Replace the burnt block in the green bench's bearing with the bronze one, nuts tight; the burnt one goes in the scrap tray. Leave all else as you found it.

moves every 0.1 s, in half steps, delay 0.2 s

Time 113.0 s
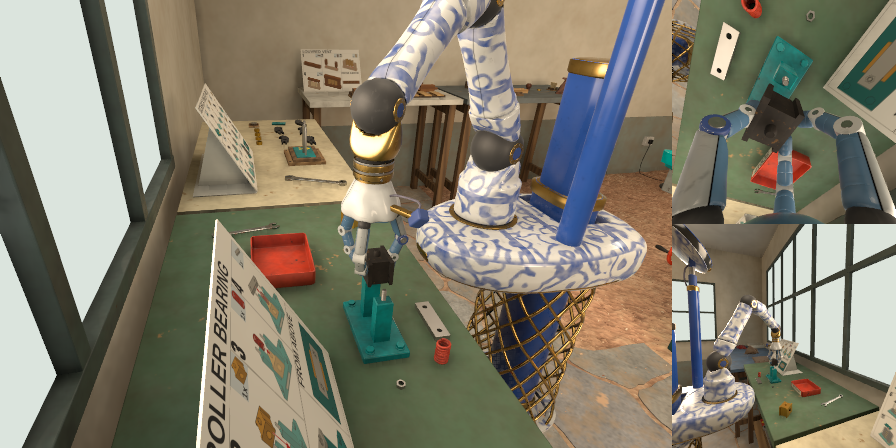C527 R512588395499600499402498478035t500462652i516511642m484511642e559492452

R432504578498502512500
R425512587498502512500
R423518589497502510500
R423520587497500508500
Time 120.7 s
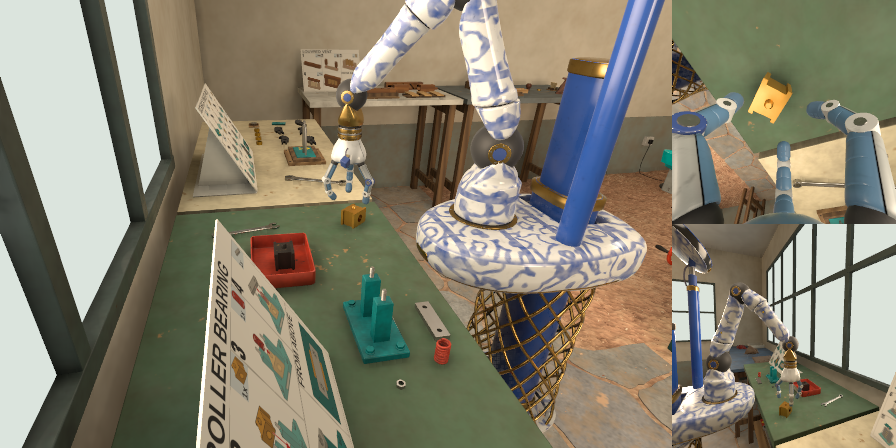C527 R510606502500600500420500560073t500442647i533519646m467519647e564486483

R507528495500498500500
R506532497
R504532499
R502532500
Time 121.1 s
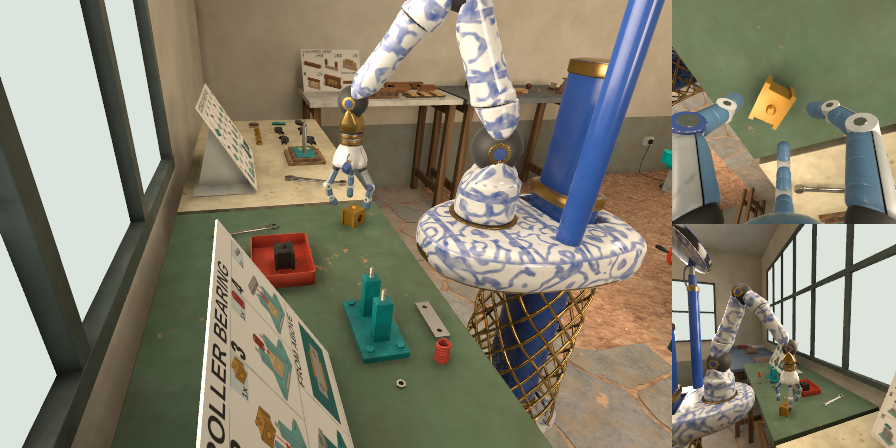C527 R511612501500600500420500560073t500442647i533519646m467519647e561488484

R500530500
R500524500
R500516500
hold
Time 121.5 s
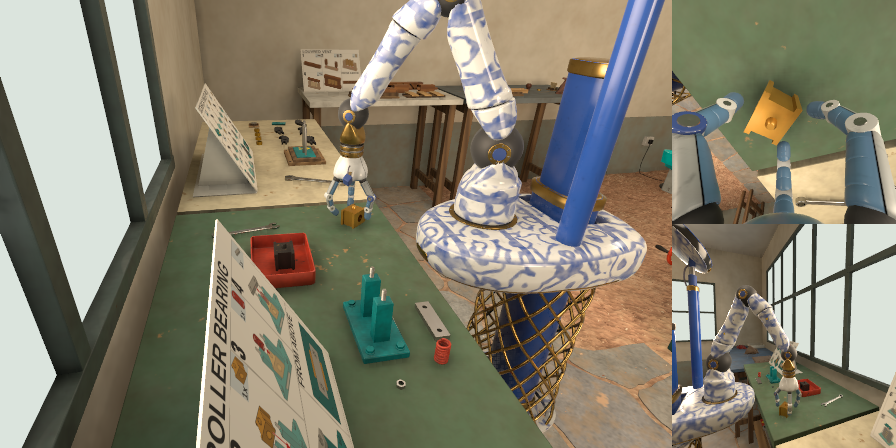C527 R511618501500600500420500560073t500442647i533519646m467519647e556490485

R500502500
hold
hold
Rt500513500i492496501m508496500
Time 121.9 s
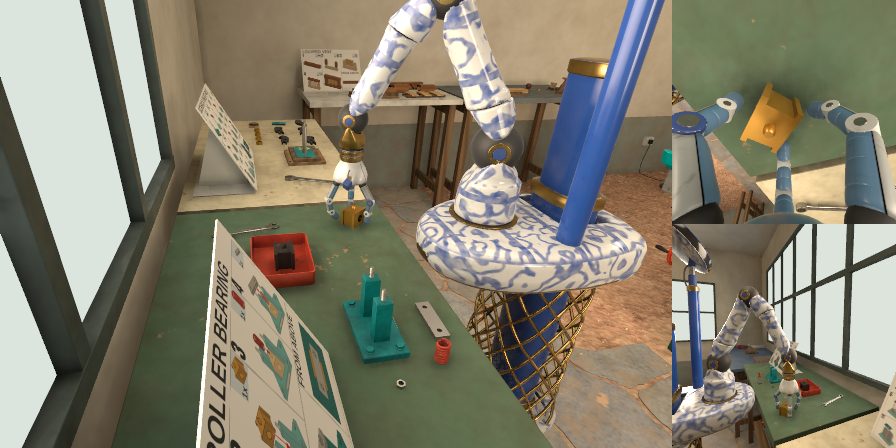C527 R511619501500600500420500560073t500442647i533519646m467519647e555490485

Rt500519501i494497502m506497502
Rt500514502i486492495m514492495
Rt500512502i486492495m514492495
Rt500513501i487492495m514492495
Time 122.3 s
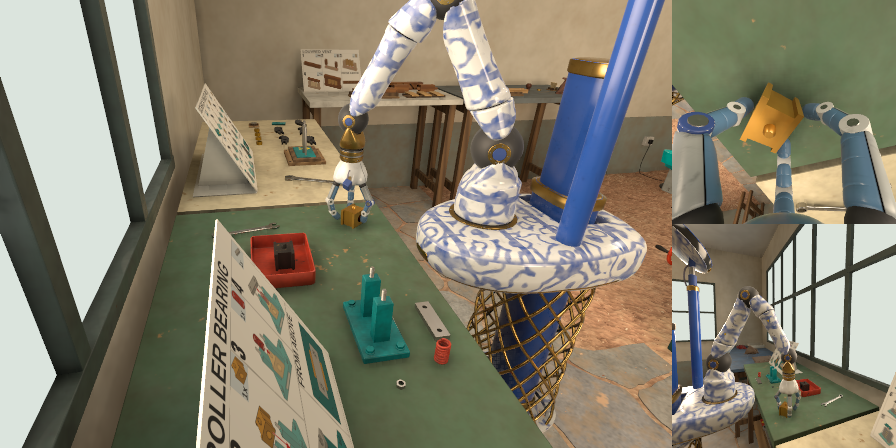C527 R511619501500600500420500560051t500458648i525514646m475514647e555490485

Rt500515500i487493493m513493493
Rt500517499i488491493m512491493
Rt500517498i491491494m509491494
Rt500516497i496491496m504491496
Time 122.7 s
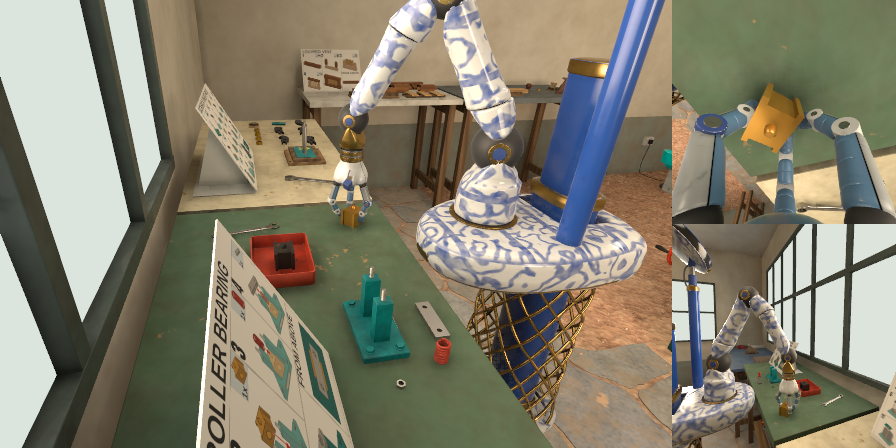C527 R512619501500600500420500560030t500462651i511511641m488511641e555490485

R498500500500500500500i498491497m502491497
Ri500492498m501491498
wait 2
R500498502
R500492500
R499482496
R501466490
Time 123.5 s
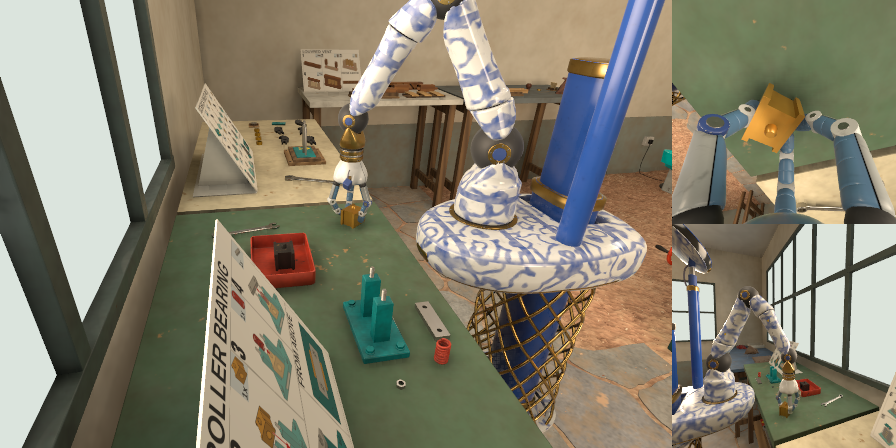C527 R512619501500600500420500560031t500462651i512511641m488511642e556490485

R501450478
R501434466
R501426449500496498500
R501428435498494498500
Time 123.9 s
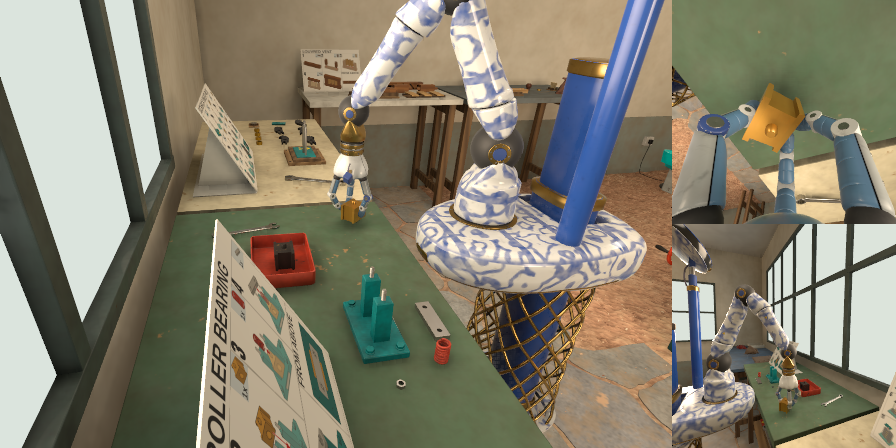C527 R512611497500600500420500560031t500462651i512511642m488511642e564486481

R501436419498488500500
R503444407498484500500
R504452397500480498500
R503456389500476498500
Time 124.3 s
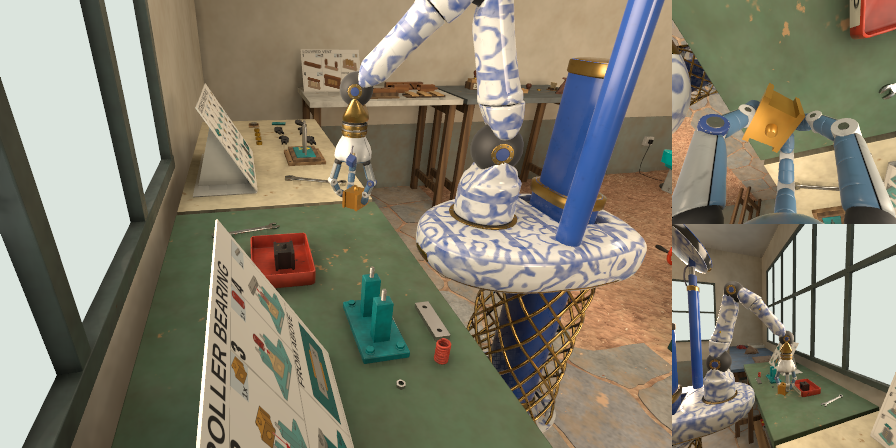C527 R512596480499600500415499553031t500462651i512511642m488511642e576483477

R503460387498476498500
R503462389498476498500
R503470393498474498500
R504478397498474498500
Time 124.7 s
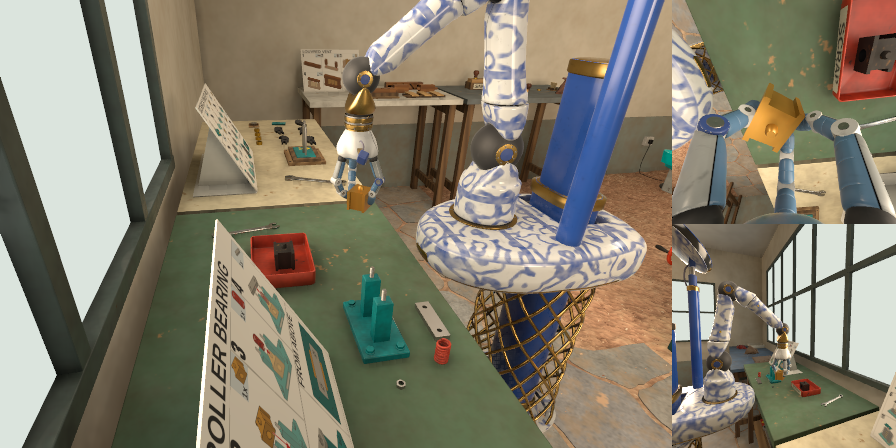C527 R512588459500600501408499540031t500462651i512511642m488511642e579482473

R503486405498476498500
R504494411498476498500
R504500413496476501500
R504500413496476501500
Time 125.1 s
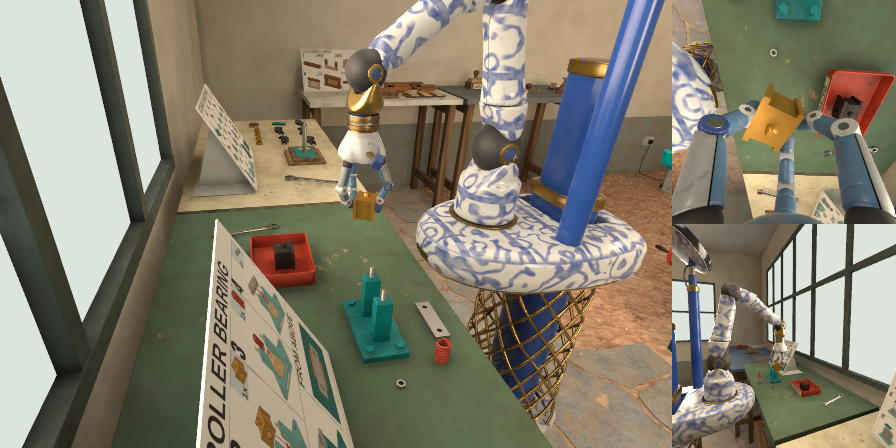C527 R513585437500600501402500522031t500462651i512511642m488511642e575483469

R502500415498476498500
R502502415498476498500
R504502413498476500500
R504500415498476500500e460520471
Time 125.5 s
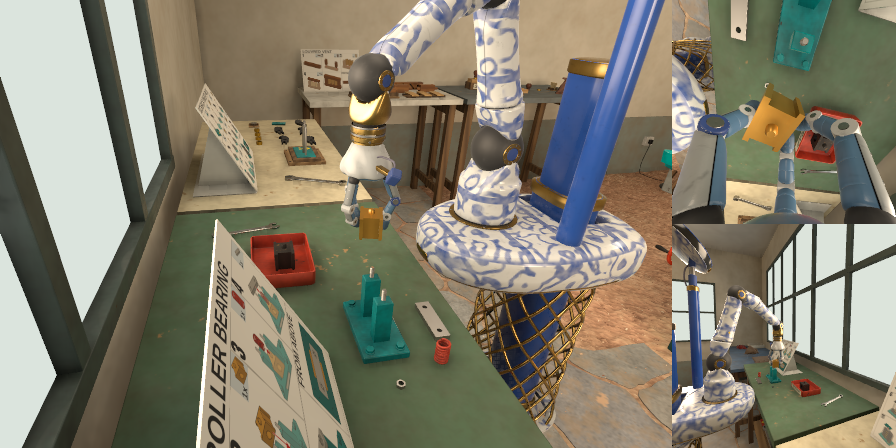C527 R513586416500600501400500501031t500462651i512511642m488511642e567486463

R503502419498476500500
R502504427498478500500
R504504441498484500500
R503504459498488500500
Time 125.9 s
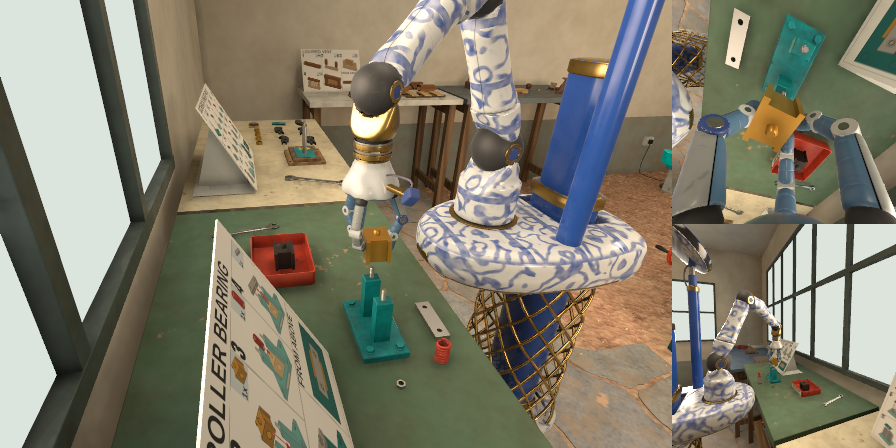C527 R514587400500600501401500486031t500462651i512511642m488511642e559491456

R501504478
R501502492500498498500
R502500500
R500498500
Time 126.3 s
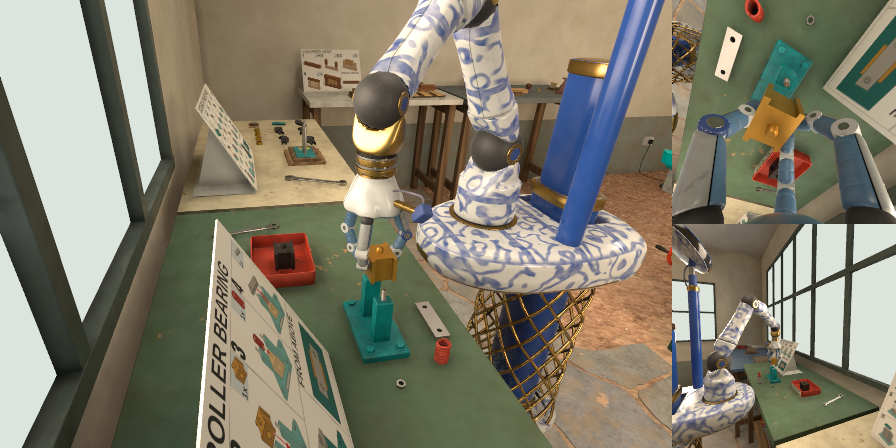C527 R514589392500600500402500478031t500462651i512511642m488511642e556493453

hold
hold
hold
R500500502498500500500
R501506504
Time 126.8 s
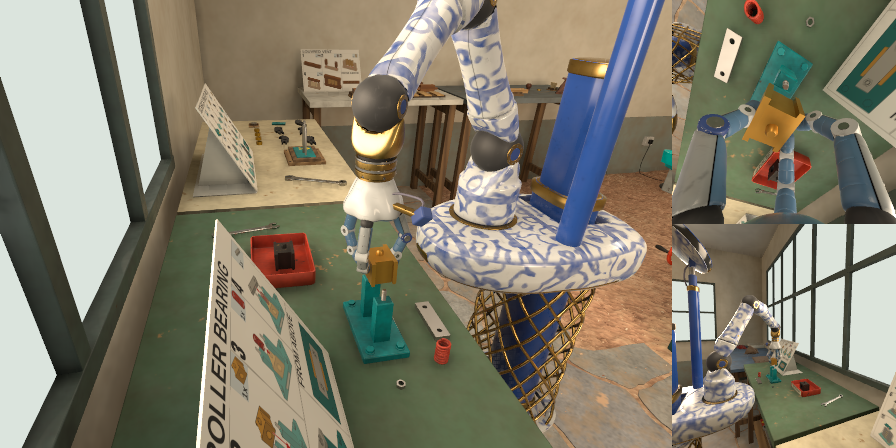C527 R514589392500600500402500478031t500462651i512511642m488511642e556493452

R501514504
R499518504498500500500
R498516502
R500512502
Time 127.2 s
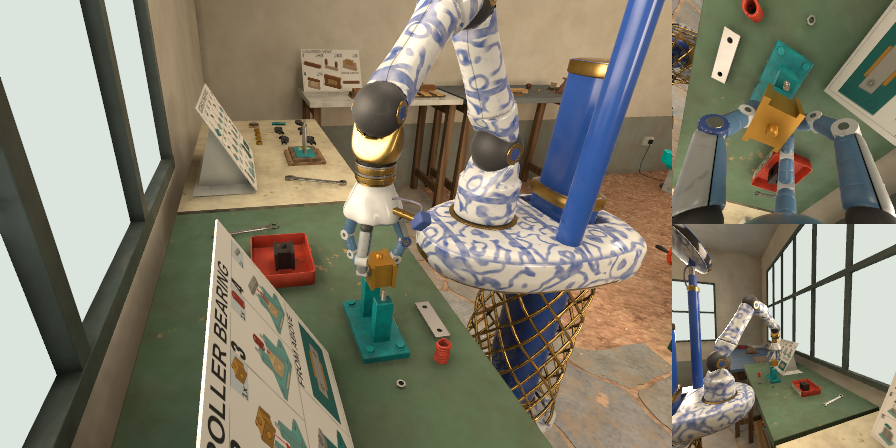C527 R514593393500600499402499478031t500462651i512511642m488511642e556493452

R502510500
R502508500
R500506502
R500506502
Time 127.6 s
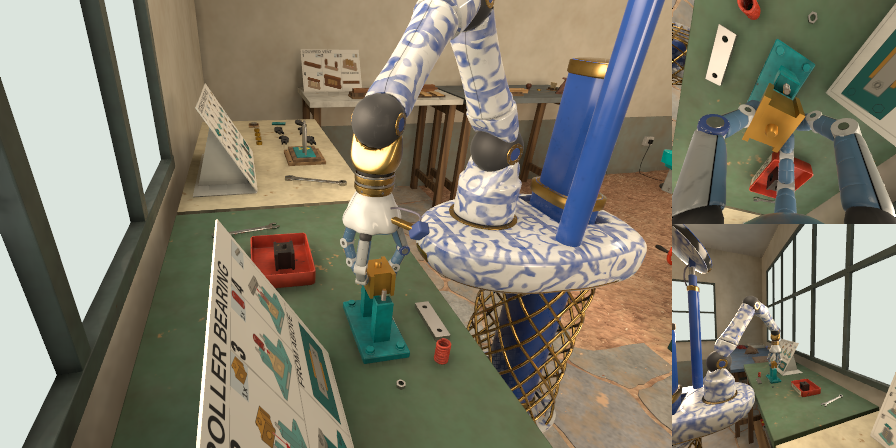C527 R514596393500600499402499478031t500462651i512511642m488511642e555494452

R500504500
R500502500
hold
hold
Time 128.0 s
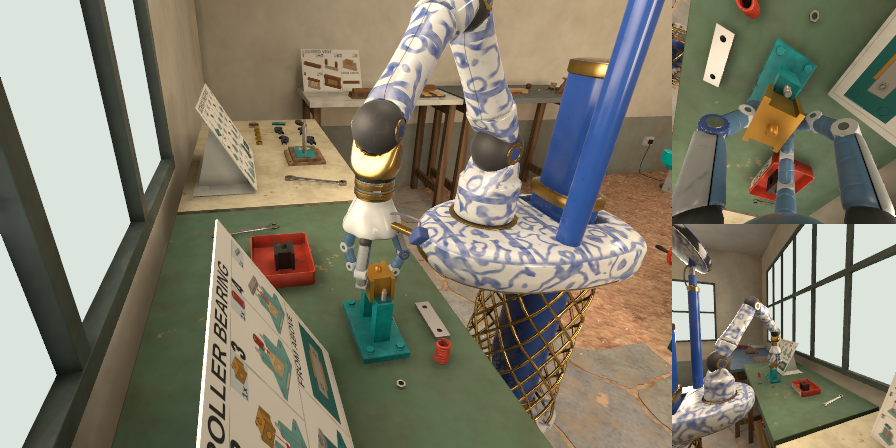C527 R514598393500600499402499478031t500462651i512511642m488511642e554495451

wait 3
R498496502
hold
hold
R498506500
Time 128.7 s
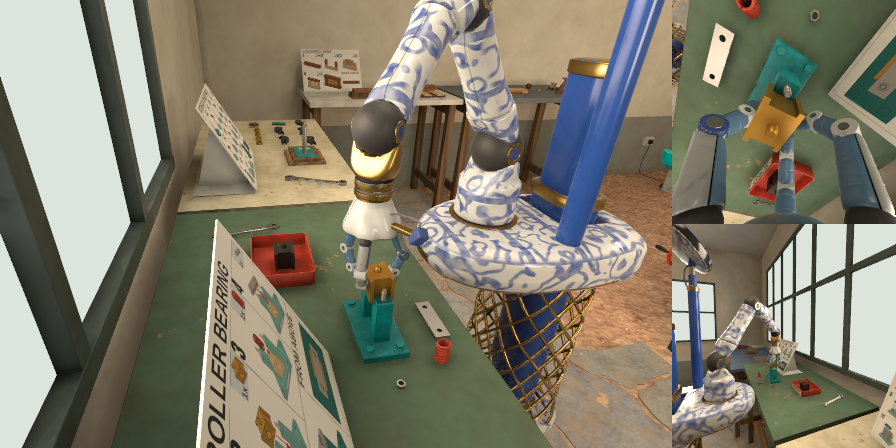C527 R514598393500600499402499478031t500462651i512511642m488511642e554495451

R498518500
R498532502
R498544502
R498550502
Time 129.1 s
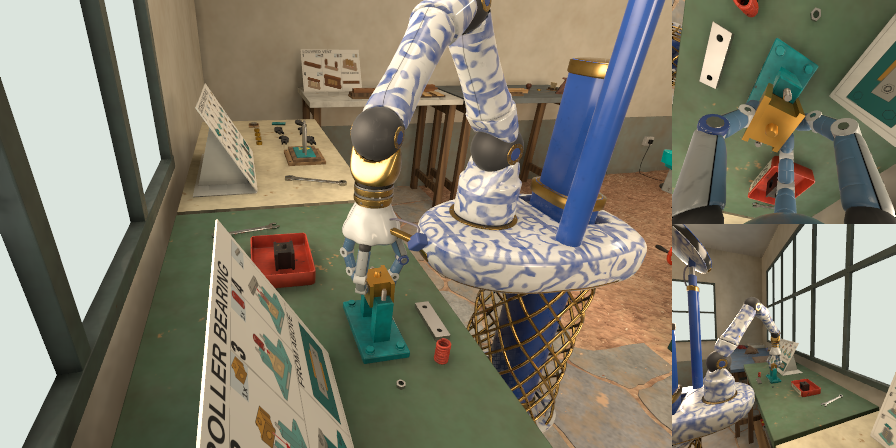C527 R514602393500600499402500478031t500462651i512511642m488511642e552496450

R498548502
R498540502
R498532502
R498520502
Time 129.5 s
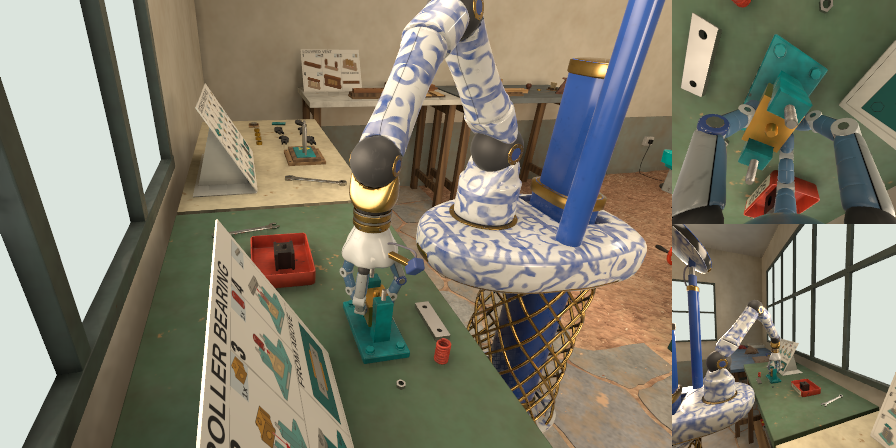C527 R514613393500600499402500478031t500462651i512511642m488511642e549499447

R498510502
hold
hold
Rt500496499i506504499m494504499
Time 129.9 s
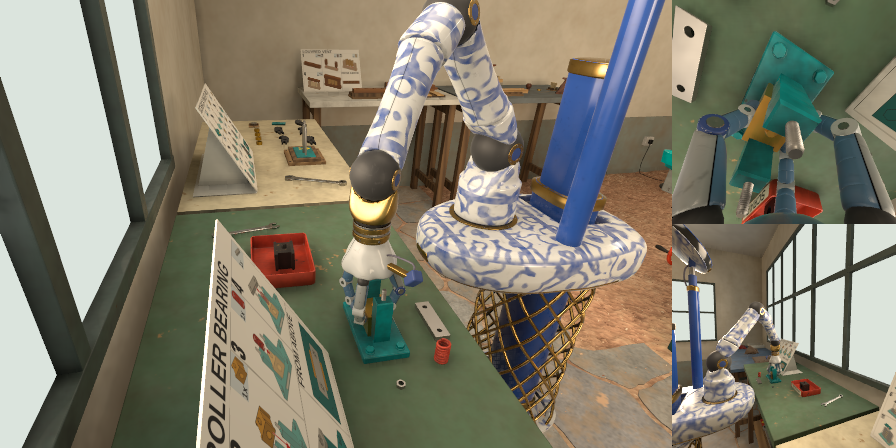C527 R514615393500600498402499478031t500462651i512511642m488511642e548501446

Rt500479499
Rt500476499i506503498m494503498
R500502500t500477498i507503499m493503499
R500504500t500488496i513505503m487505503
Rt500500497m487504504
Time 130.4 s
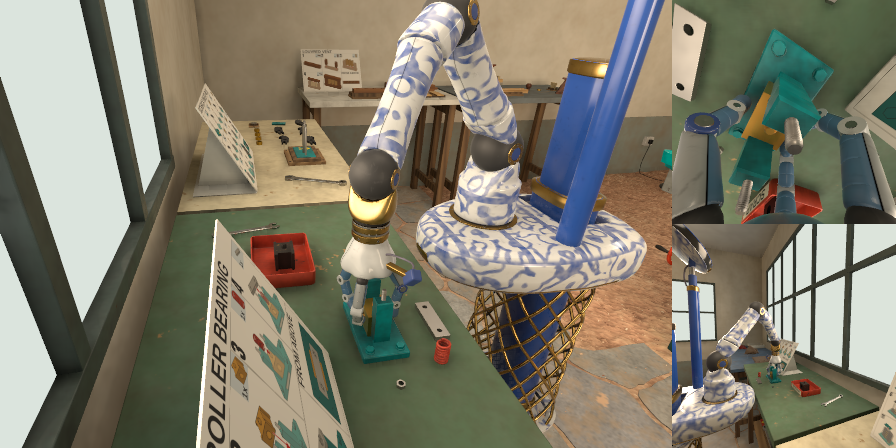C527 R514615393500600498402499478054t500441650i518514640m482514640e547501446

Rt500506498i507502503m492502503
Rt500507500i504500503m495501503
Rt500504500i502500503
Ri502500503
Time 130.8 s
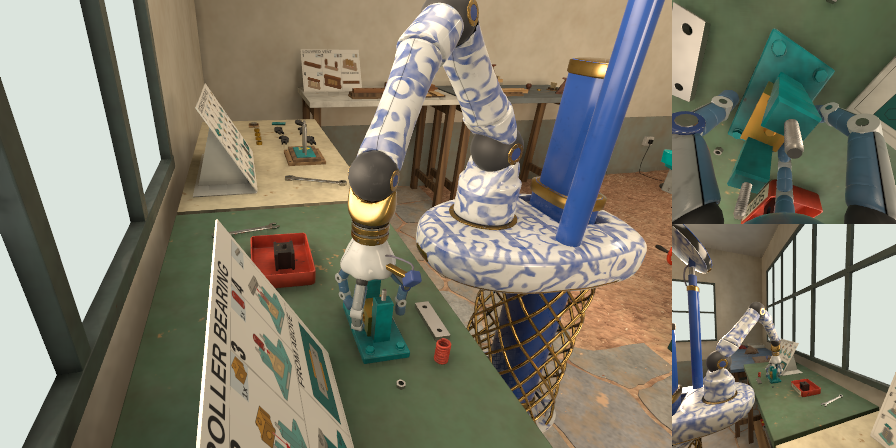C527 R514616393500600498402500478072t500439647i530518643m470518644e547501446

hold
hold
R500494500
R500484500
R500472500
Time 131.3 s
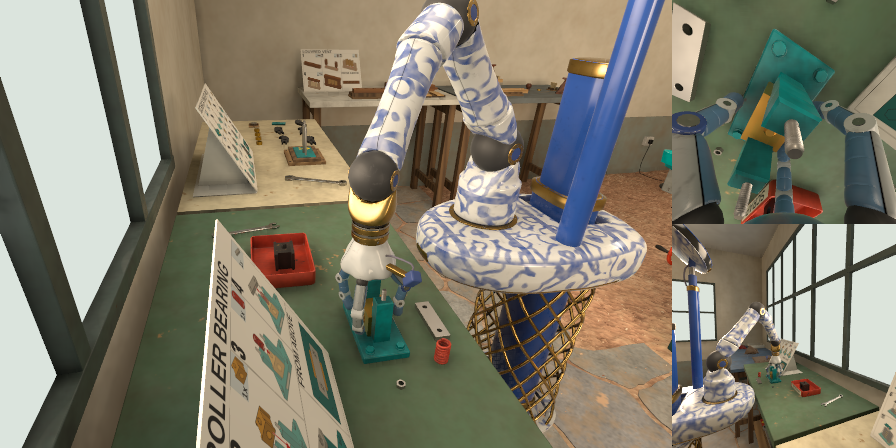C527 R514615393500600498402500478073t500441647i533519647m467519646e547501446

R500460500
R500448500
R500442500
R500438500
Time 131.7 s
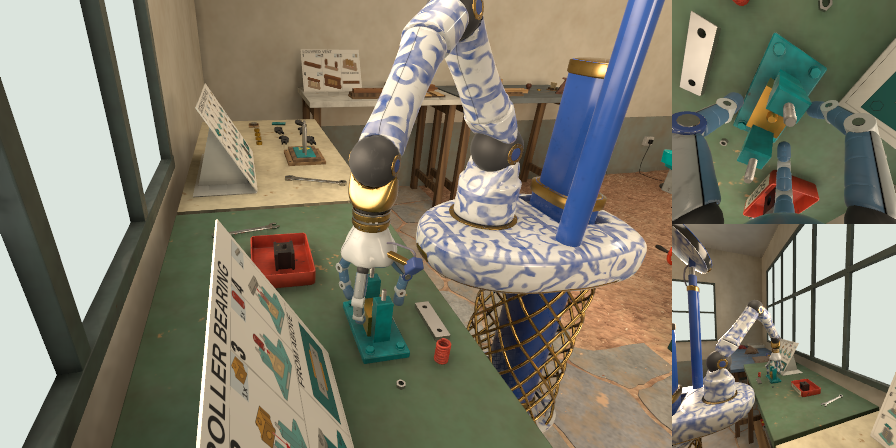C527 R514607393500600498402499478073t500442647i533519647m467519646e551497449

R502438500
R509444495
R518450487502498500500
R537466475
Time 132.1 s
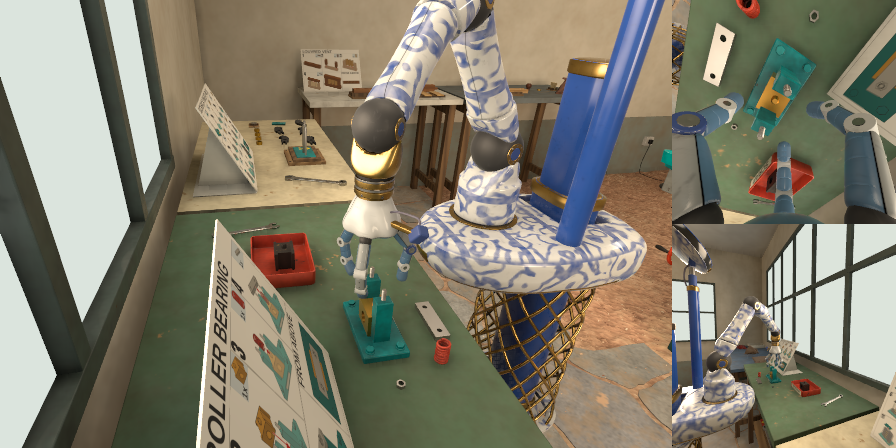C527 R515594392500600498402499478073t500442647i532519647m467519646e556493452

R556484464
R569510456502500500500
R574534453502500498500
R567556457502500498500
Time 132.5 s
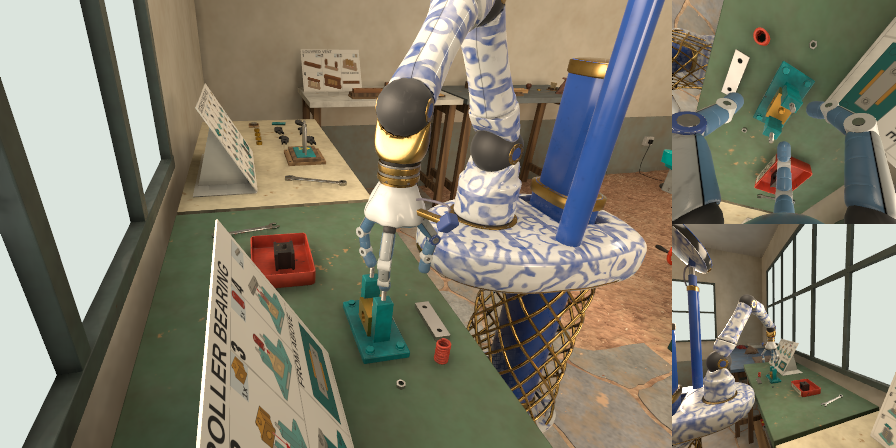C527 R525590385499600500403499478073t500442647i533519647m467519646e560492449

R557570462
R543568472
R532556482e486520474
R517536492
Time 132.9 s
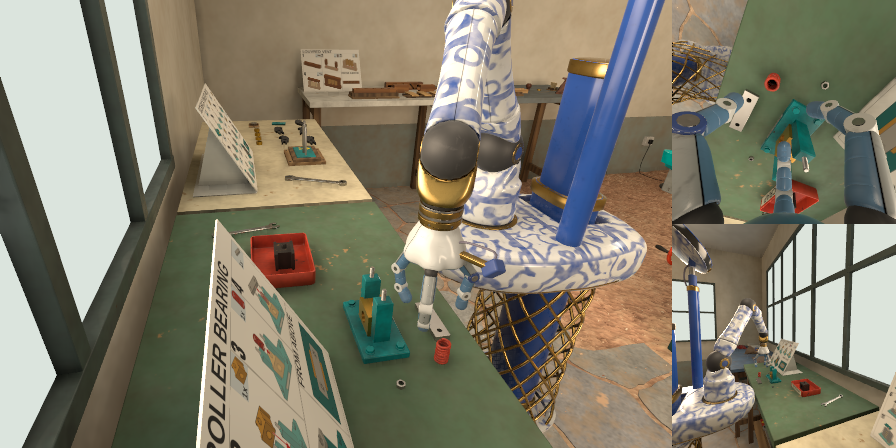C527 R538604377500600501403500478073t500442647i533519647m467519646e559497440

R504520497
hold
R500502500
hold
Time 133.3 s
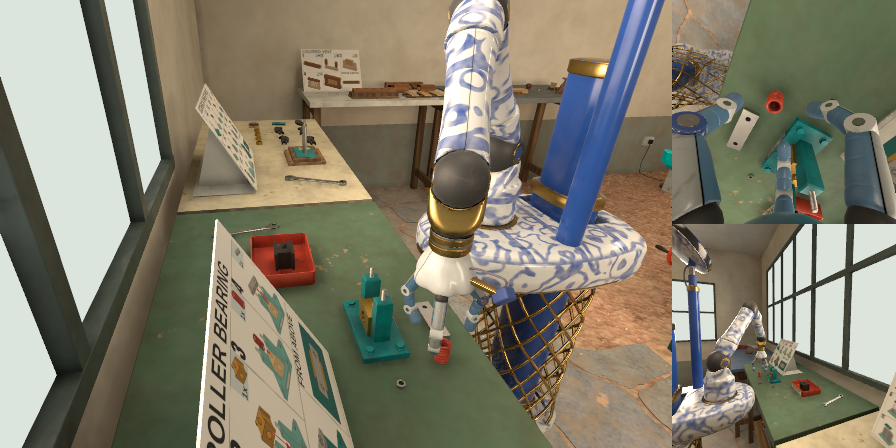C527 R540610375500600500403500477073t500442647i533519647m467519646e557499438

hold
R500506500
R500512500
R502520500
R502524500
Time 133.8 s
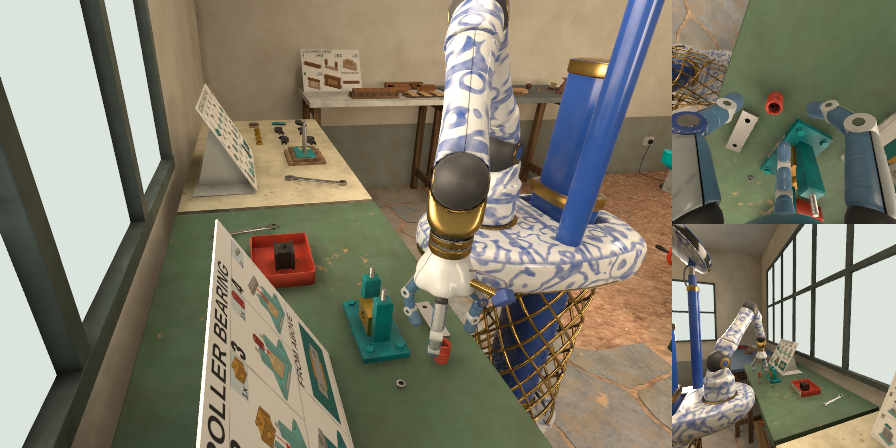C527 R540612375500600500403500477073t500442647i533519647m467519646e557499437

R500528498
R500526500
R500520500
R500514500
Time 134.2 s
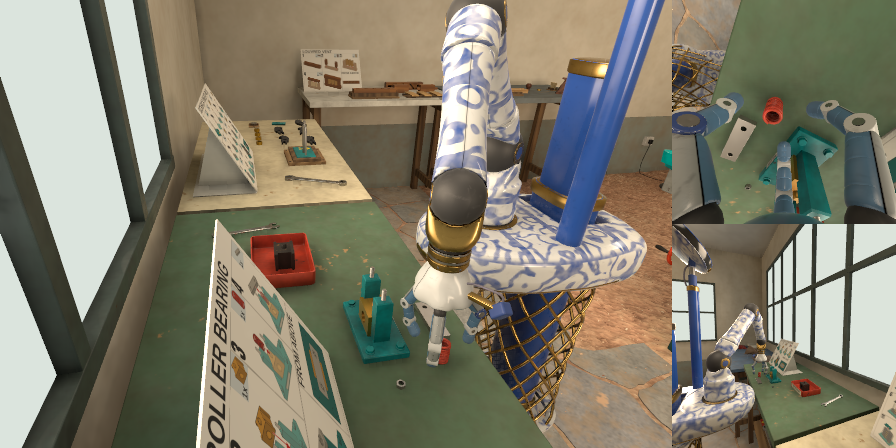C527 R540617375500600500403500477073t500442647i533519647m467519646e556502435

hold
hold
hold
Rt500512500i497498501m503498501
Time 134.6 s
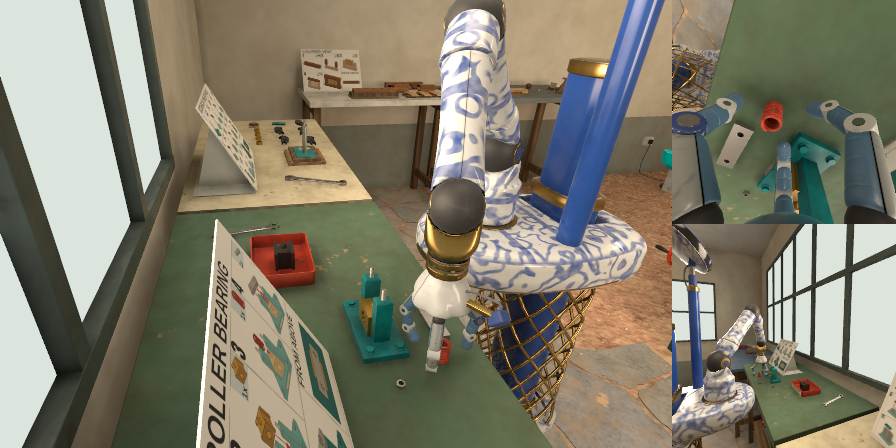C527 R540619375500600500403500477073t500442647i533519647m467519646e555503434

R500500500t500511501i493496499m505497500
Rt500509500i493496498m507496498
Rt500508500i493496498m507496498
Rt500508501i493496498m507496498
Rt500507501i493496498m507496498
